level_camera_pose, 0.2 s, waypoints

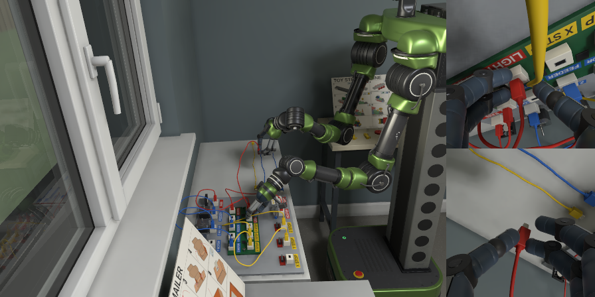R 112 728 1467, -46 88 14, 43 35 -83, 9, tips 0 -10 145, 12 23 146, -12 11 143. L 42 829 1139, -52 85 11, -54 -22 -81, 21, tips 0 21 145, 12 -17 147, -12 -17 147. Base. Camera 877, -3 44 90, 100 8 0
R528682617454588514543535417009t500500500i500500500m500500500 L511707535448585511446478419021t500500500i500500500m500500500 B500500500

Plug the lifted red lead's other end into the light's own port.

R528682614454588513543535417000t500518491i500499500m500476487 L514700533448585509447476419018t500497500i500501500
